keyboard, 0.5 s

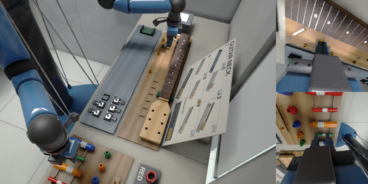R -206 659 192, 0 100 0, -99 0 17, 24. L 192 699 815, 0 100 0, -11 0 -99, 6. Base. Camera 742, 3 82 57, 100 -3 0

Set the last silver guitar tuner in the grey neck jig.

L> a43 r51 s47 e2 x6
